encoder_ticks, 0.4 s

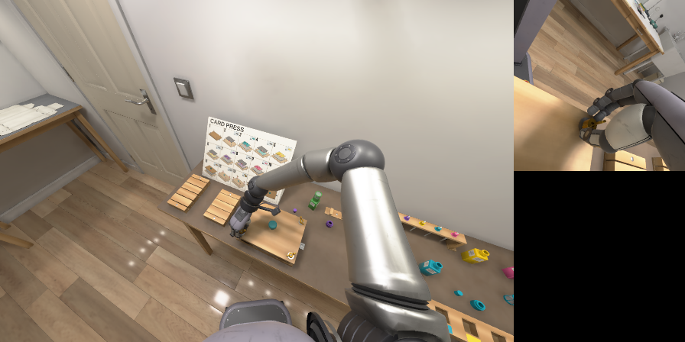R joints 107 15 38 96 -15 -40 -108, 382 25 870, 0 0 -100, -63 78 -1, 17, tips 12 25 104, 20 54 105, 6 54 106, -8 34 55. Torso joints 822. Base. Head -5 49. Camera 129 -8 1492, 66 -6 -75, -9 -100 0
3270,2221,2478,3141,1873,1592,820,17,12,25,104,20,54,105,6,54,106,-8,34,55,822,0,0,2048,1991,2602

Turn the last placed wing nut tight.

3345,2267,2410,3428,2127,2244,1167,16,13,25,105,20,54,105,5,53,106,-8,34,56,823,0,0,2048,1991,2602
